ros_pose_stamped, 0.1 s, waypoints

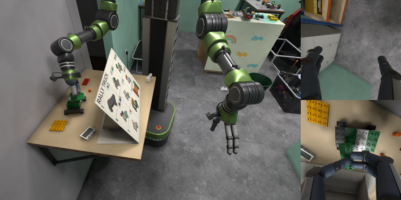R 609 -214 99, 0 1 -100, -77 -64 0, 0, tips 0 -9 129, 12 8 131, -12 7 130. L 618 500 106, 31 16 -94, -83 -43 -34, 126, tips 0 75 145, 12 -74 147, -12 -74 147. Base. Camera 1073 328 662, -69 -22 -69, -34 94 4
right_pose: {position: {x: 0.6095, y: -0.2139, z: 0.0994}, orientation: {x: -0.906, y: 0.422, z: 0.001, w: 0.003}}
right_gripper: {position: 0.0000}
right_thumb: {thumb_x: 0.0000, thumb_y: -0.0092, thumb_z: 0.1290}
right_index: {index_x: 0.0115, index_y: 0.0076, index_z: 0.1310}
right_middle: {middle_x: -0.0115, middle_y: 0.0074, middle_z: 0.1304}
left_pose: {position: {x: 0.6179, y: 0.4997, z: 0.1056}, orientation: {x: -0.841, y: 0.511, z: -0.091, w: 0.149}}
left_gripper: {position: 0.1261}
left_thumb: {thumb_x: 0.0000, thumb_y: 0.0752, thumb_z: 0.1454}
left_index: {index_x: 0.0115, index_y: -0.0741, index_z: 0.1465}
left_middle: {middle_x: -0.0115, middle_y: -0.0741, middle_z: 0.1465}
base: {forward: 0.0000, left: 0.0000, turn_left: 0.000}

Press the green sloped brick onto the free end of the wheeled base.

right_pose: {position: {x: 0.6502, y: -0.2255, z: 0.0835}, orientation: {x: -0.864, y: 0.504, z: -0.003, w: 0.003}}
right_thumb: {thumb_x: 0.0000, thumb_y: -0.0063, thumb_z: 0.1269}
right_index: {index_x: 0.0115, index_y: 0.0037, index_z: 0.1289}
right_middle: {middle_x: -0.0115, middle_y: 0.0047, middle_z: 0.1287}
left_pose: {position: {x: 0.6171, y: 0.4995, z: 0.1060}, orientation: {x: -0.841, y: 0.511, z: -0.092, w: 0.150}}
base: {forward: 0.0002, left: -0.0003, turn_left: 0.000}
